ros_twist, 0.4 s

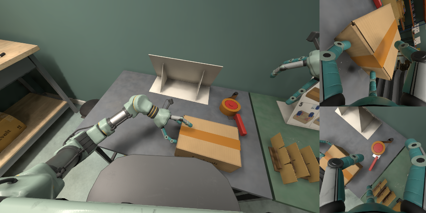R 520 -439 336, 46 31 -84, 1 -94 -34, 128, tips 0 -32 145, 79 37 143, -89 37 140. L 417 -84 93, -22 -84 -50, -12 -49 87, 112, tips 0 64 147, 56 -32 146, -55 -32 147. Base. Head 3 50. Camera 103 2 637, 64 4 -77, 5 -100 0

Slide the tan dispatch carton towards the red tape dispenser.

right_twist: {linear: {x: 0.000, y: 0.000, z: 0.000}, angular: {x: 0.00, y: 0.00, z: 0.00}}
right_gripper: {position: 0.128}
right_thumb: {thumb_x: 0.000, thumb_y: 0.000, thumb_z: 0.000}
right_index: {index_x: 0.000, index_y: 0.000, index_z: 0.000}
right_middle: {middle_x: 0.000, middle_y: 0.000, middle_z: 0.000}
left_twist: {linear: {x: -0.054, y: -0.138, z: -0.001}, angular: {x: 0.00, y: 0.00, z: 0.00}}
left_gripper: {position: 0.110}
left_thumb: {thumb_x: 0.000, thumb_y: 0.000, thumb_z: 0.000}
left_index: {index_x: -0.003, index_y: 0.002, index_z: 0.002}
left_middle: {middle_x: 0.000, middle_y: 0.000, middle_z: 0.000}
cmd_vel: {linear: {x: 0.000, y: 0.000}, angular: {z: 0.000}}
head: {pan: 0.00, tilt: 0.00}
